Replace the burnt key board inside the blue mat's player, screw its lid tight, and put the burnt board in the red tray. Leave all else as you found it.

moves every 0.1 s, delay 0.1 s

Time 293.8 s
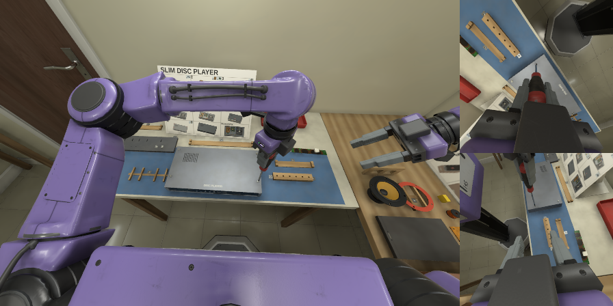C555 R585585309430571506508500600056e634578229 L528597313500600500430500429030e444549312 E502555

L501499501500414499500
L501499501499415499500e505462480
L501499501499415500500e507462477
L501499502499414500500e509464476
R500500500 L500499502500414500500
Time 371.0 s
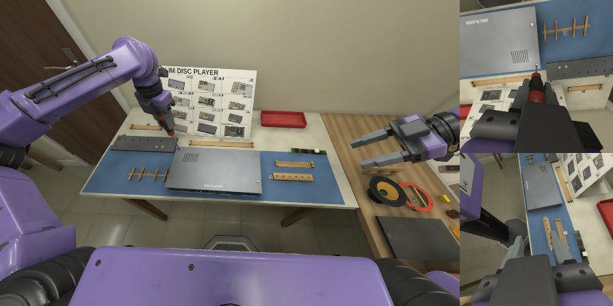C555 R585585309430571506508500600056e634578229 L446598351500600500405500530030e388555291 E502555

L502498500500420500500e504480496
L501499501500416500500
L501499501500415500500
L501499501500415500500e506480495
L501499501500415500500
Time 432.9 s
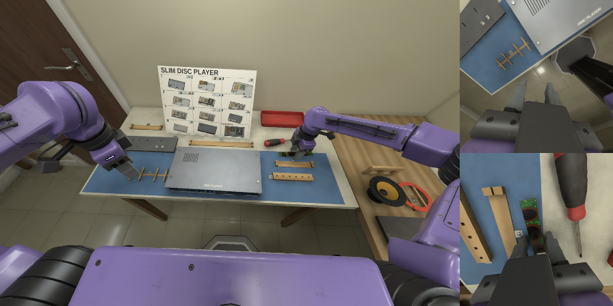C555 R577647352500600500495500600040e616560285 L431597306500600500565500424040e368565255 E502555

hold
R501503501501500500496
R501503501500500500496
R501503502501500500496
R500502503501501500496
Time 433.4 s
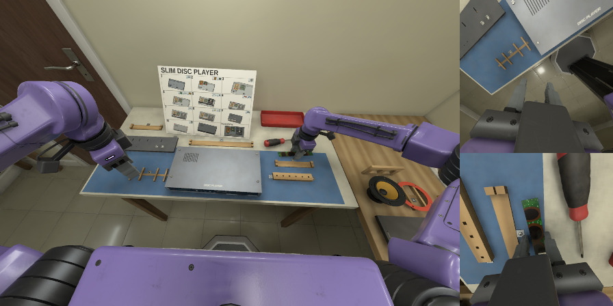C555 R577647352500600500494501600031e616560286 L431597306500600500565500424040e368565256 E502555

R500502503501501500496
R500502503501501500496
R500502502501500500496
R501502502501500500496
hold
R501502502501501500496
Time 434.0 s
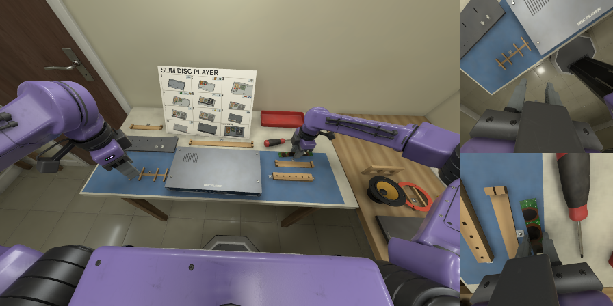C555 R576647352500600500494500600026e616560285 L431597306500600500565500424040e368565256 E502555

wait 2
R501498502
R501491502
R500478502
R500461500
R499447501e503483491
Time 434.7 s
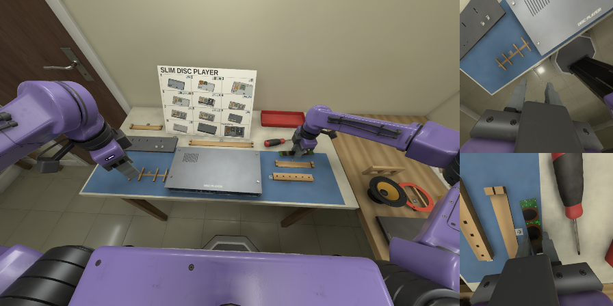C555 R577644352500600501495499600025e616559284 L431597306500600500565500424040e368565255 E502555

R499437506501500500500
R498440519504501500500
R497451539508503500500
R495467559513504499500
R494482576517505499500e471501530
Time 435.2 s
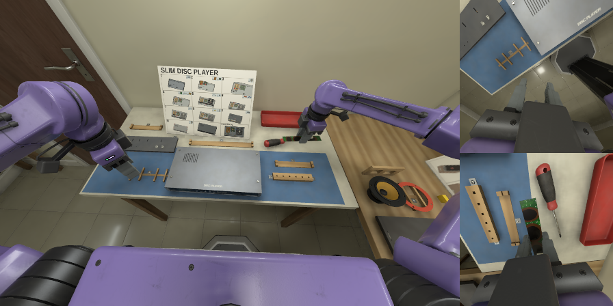C555 R576623358500600505497495600025e616552282 L431597306500600500565500424040e368565255 E502555

R493491587520506499500e466510535
R493497592521506500500
R493499591522506500500
R494502586521506500500
R495507572519505500500
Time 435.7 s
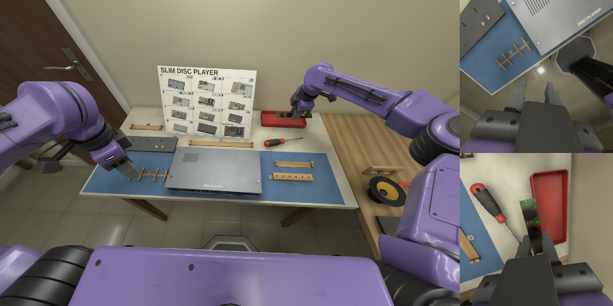C555 R574620390502596528504472596025e602554295 L431597306500600500565500424040e368565255 E502555

R496515553514504500500
R498519533
R499519517505501499500
R500515507
hold
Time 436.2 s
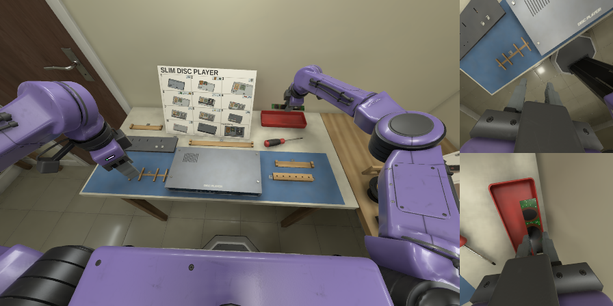C555 R573625407504591541508459591025e590561303 L431597306500600500565500424040e368565255 E502555

R500504501501500500500
R500502500
hold
hold
hold
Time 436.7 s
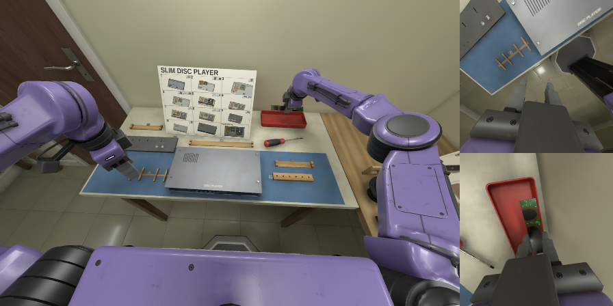C555 R573627408504591542508457590025e590562304 L431597306500600500565500424040e368565255 E502555

hold
R500504500
R500509499
R500518498500499500500
R500527497e503513500
R500534497e502516500
R500536498e499518502
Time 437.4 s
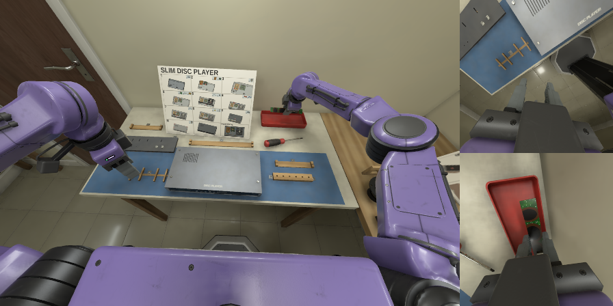C555 R573630407504591542507458590025e590564304 L431597306500600500565500424040e368565255 E502555

R500532499e498517502
R500526499
R500518500
R500511500
R500506500
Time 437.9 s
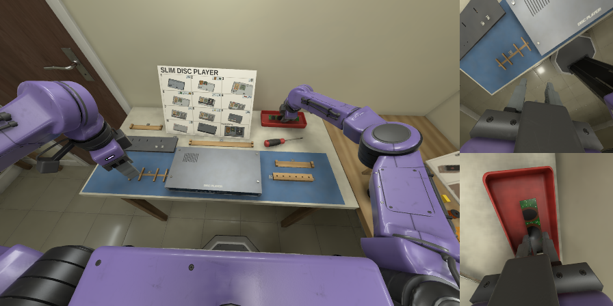C555 R573643407504591542507458590025e590570305 L431597306500600500565500424040e368565255 E502555

hold
hold
hold
R500501500500500500517
hold
hold
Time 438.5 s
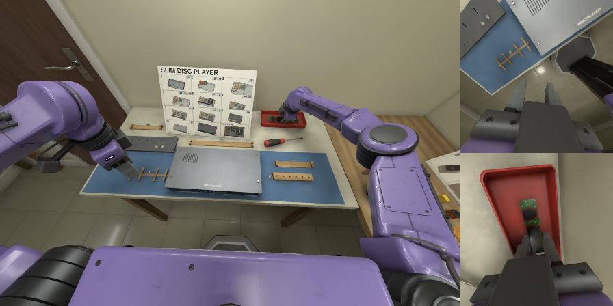C555 R573644407503590543507457590028e589570305 L431597306500600500565500424040e368565255 E502555

hold
R501504500
R501503500
R501498500
R501488500
R500471500
R500449499
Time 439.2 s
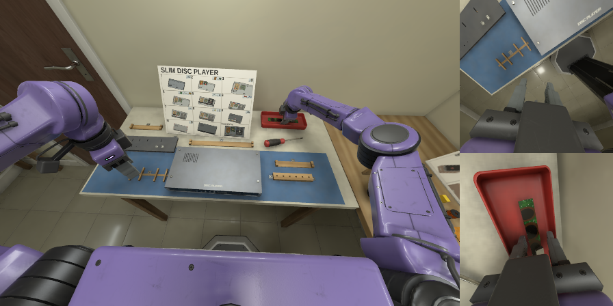C555 R573643407504591542507458590042e590570305 L431597306500600500565500424040e368565255 E502555

R496436491
R492433479e522460483
R485441461e531458475
R477454442e538459467
R472465427
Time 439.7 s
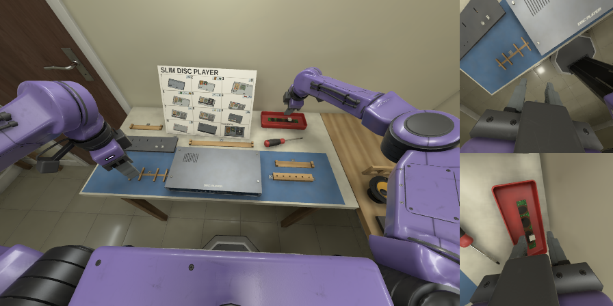C555 R572624404504590543507457590042e596557300 L431597306500600500565500424040e368565255 E502555

R469473419
R471479424
R476485437e520480472
R483491457
R491496475
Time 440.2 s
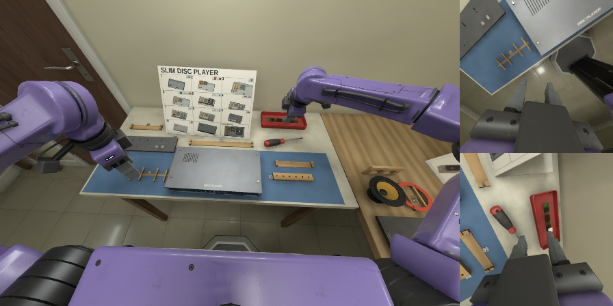C555 R560610376504590544507456590042e608544286 L431597306500600500565500424040e368565255 E502555

hold
hold
hold
hold
hold
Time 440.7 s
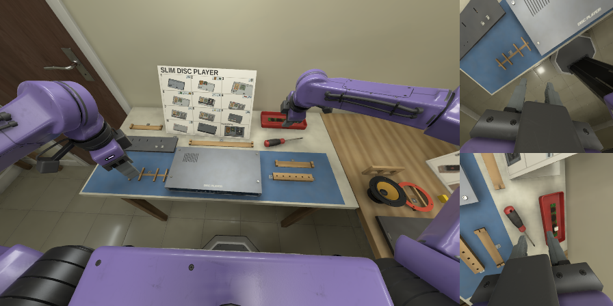C555 R558609369504590543507457590042e610542284 L431597306500600500565500424040e368565255 E502555

hold
hold
hold
hold
hold
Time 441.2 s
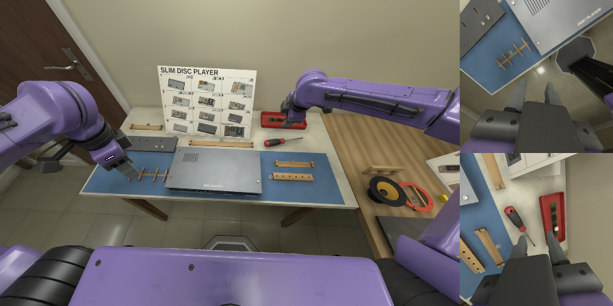C555 R558609369504590543507457590042e610542284 L431597306500600500565500424040e368565255 E502555

hold
hold
hold
hold
hold
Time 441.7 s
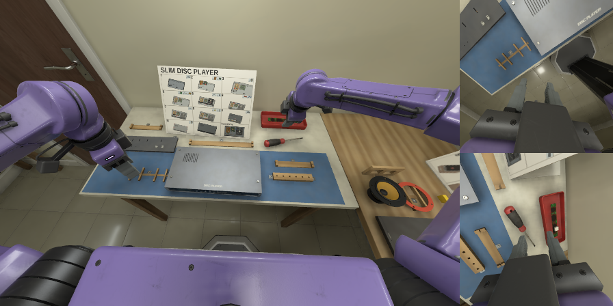C555 R558609369504590543507457590042e610542284 L431597306500600500565500424040e368565255 E502555

done
